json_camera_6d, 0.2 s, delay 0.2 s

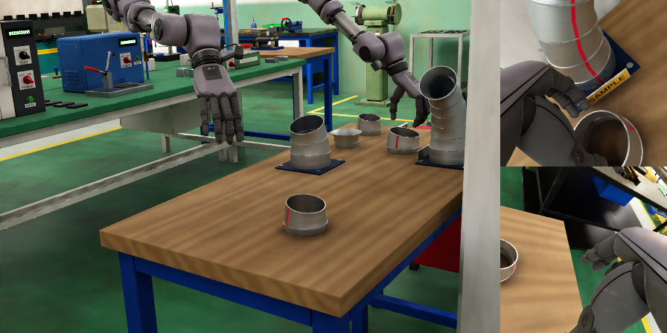R -49 -73 1241, 5 96 28, 30 25 -92, 96, tips 15 -12 123, 26 105 124, 5 106 125, -16 106 122, -40 102 103. L 458 -141 1788, -10 92 39, -78 -31 54, 56, tips 15 -11 125, 24 -83 126, 5 -83 125, -14 -83 122, -36 -83 109. Base. Camera 485, -5 -96 -28
{"right": {"position": [-0.049, -0.073, 1.241], "rotation": [0.952, -0.133, 0.276, 0.302, 0.247, -0.921], "gripper": 0.096, "thumb": [0.015, -0.012, 0.123], "index": [0.026, 0.105, 0.124], "middle": [0.005, 0.106, 0.125], "ring": [-0.016, 0.106, 0.122], "little": [-0.040, 0.102, 0.103]}, "left": {"position": [0.458, -0.141, 1.788], "rotation": [-0.618, 0.246, -0.746, -0.779, -0.313, 0.543], "gripper": 0.056, "thumb": [0.015, -0.011, 0.125], "index": [0.024, -0.083, 0.126], "middle": [0.005, -0.083, 0.125], "ring": [-0.014, -0.083, 0.122], "little": [-0.036, -0.083, 0.109]}, "base": [0.000, 0.000, 0.000]}

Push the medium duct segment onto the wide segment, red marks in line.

{"right": {"position": [-0.049, -0.073, 1.241], "rotation": [0.952, -0.133, 0.276, 0.302, 0.247, -0.921], "gripper": 0.096, "thumb": [0.015, -0.012, 0.123], "index": [0.026, 0.105, 0.124], "middle": [0.005, 0.106, 0.125], "ring": [-0.016, 0.106, 0.122], "little": [-0.040, 0.102, 0.103]}, "left": {"position": [0.463, -0.139, 1.789], "rotation": [-0.605, 0.248, -0.757, -0.790, -0.309, 0.530], "gripper": 0.090, "thumb": [0.015, 0.007, 0.124], "index": [0.025, -0.101, 0.125], "middle": [0.005, -0.101, 0.125], "ring": [-0.016, -0.100, 0.122], "little": [-0.039, -0.095, 0.106]}, "base": [0.000, 0.000, 0.000]}
